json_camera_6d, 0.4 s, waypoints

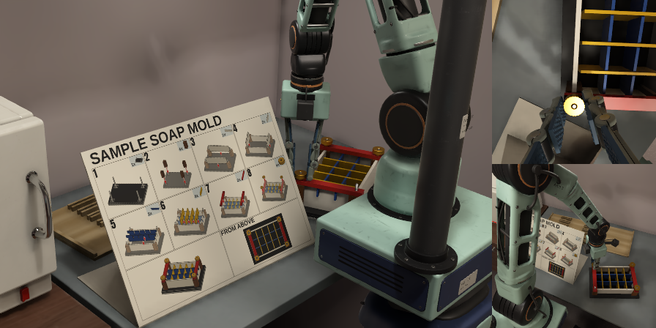R 114 10 1595, -3 90 43, 100 6 -5, 25. Base. Camera 796, 3 -90 -43
{"arm": {"position": [0.114, 0.010, 1.595], "rotation": [0.073, -0.427, 0.901, 0.997, 0.057, -0.054], "gripper": 0.025}, "base": [0.000, 0.000, 0.000]}

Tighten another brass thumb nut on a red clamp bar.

{"arm": {"position": [0.114, 0.009, 1.593], "rotation": [0.072, -0.427, 0.901, 0.997, 0.057, -0.053], "gripper": 0.040}, "base": [0.000, 0.000, 0.000]}
